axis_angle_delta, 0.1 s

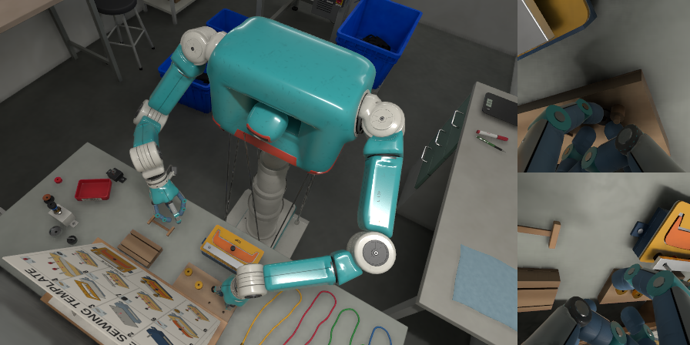R 413 -140 964, 20 42 -89, 38 80 46, 0, tips 0 24 85, 18 0 123, 0 30 123, -18 0 123. L 510 116 880, 9 -25 -96, -34 90 -27, 0, tips 0 -23 85, 10 0 123, 0 -18 123, -10 0 123. Base. Camera 680 231 1855, -51 -22 -83, -49 87 8

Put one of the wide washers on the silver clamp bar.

right position: 0.0 0.0 0.0; thumb: 0.0 0.0 0.0; index: 0.0 0.0 0.0; middle: 0.0 0.0 0.0; ring: 0.0 0.0 0.0
left position: 0.0 -0.1 0.5; thumb: 0.0 0.0 -0.1; index: -0.9 0.0 -0.5; middle: 0.0 0.0 0.0; ring: 0.9 0.0 -0.5
base: 0.0 0.0 0.0
